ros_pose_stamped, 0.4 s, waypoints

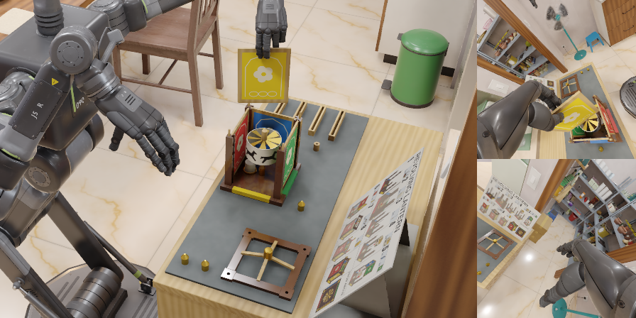R 415 -360 1366, 0 0 -100, 100 0 0, 96, tips 15 -12 123, 21 106 124, 4 106 125, -13 107 122, -28 104 102. L 447 235 1252, 6 0 -100, -28 96 -2, 1, tips 15 -36 124, 24 -53 125, 6 -51 126, -10 -42 57, -22 -41 52. Base. Camera 867 -1164 2119, -25 73 -64, 94 35 3
right_pose: {position: {x: 0.4154, y: -0.3599, z: 1.3658}, orientation: {x: -0.707, y: -0.707, z: 0.001, w: 0.001}}
right_gripper: {position: 0.0960}
right_thumb: {thumb_x: 0.0149, thumb_y: -0.0120, thumb_z: 0.1231}
right_index: {index_x: 0.0211, index_y: 0.1056, index_z: 0.1242}
right_middle: {middle_x: 0.0039, middle_y: 0.1063, middle_z: 0.1253}
right_ring: {ring_x: -0.0125, ring_y: 0.1067, ring_z: 0.1216}
right_little: {little_x: -0.0282, little_y: 0.1043, little_z: 0.1022}
left_pose: {position: {x: 0.4468, y: 0.2346, z: 1.2523}, orientation: {x: -0.142, y: 0.989, z: -0.006, w: 0.028}}
left_gripper: {position: 0.0014}
left_thumb: {thumb_x: 0.0152, thumb_y: -0.0355, thumb_z: 0.1239}
left_index: {index_x: 0.0237, index_y: -0.0528, index_z: 0.1247}
left_middle: {middle_x: 0.0064, middle_y: -0.0511, middle_z: 0.1256}
left_ring: {ring_x: -0.0097, ring_y: -0.0417, ring_z: 0.0575}
left_little: {little_x: -0.0215, little_y: -0.0408, little_z: 0.0521}
base: {forward: 0.0000, left: 0.0000, turn_left: 0.000}

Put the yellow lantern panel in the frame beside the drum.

right_pose: {position: {x: 0.4159, y: -0.3604, z: 1.3655}, orientation: {x: -0.707, y: -0.707, z: 0.001, w: 0.001}}
left_pose: {position: {x: 0.4568, y: 0.1617, z: 1.2400}, orientation: {x: 0.006, y: 0.999, z: -0.008, w: 0.033}}
left_gripper: {position: 0.0000}
left_thumb: {thumb_x: 0.0152, thumb_y: -0.0416, thumb_z: 0.1221}
left_index: {index_x: 0.0232, index_y: -0.0507, index_z: 0.1239}
left_middle: {middle_x: 0.0057, middle_y: -0.0473, middle_z: 0.1237}
left_ring: {ring_x: -0.0098, ring_y: -0.0415, ring_z: 0.0576}
left_little: {little_x: -0.0212, little_y: -0.0408, little_z: 0.0520}
base: {forward: 0.0001, left: 0.0000, turn_left: 0.000}
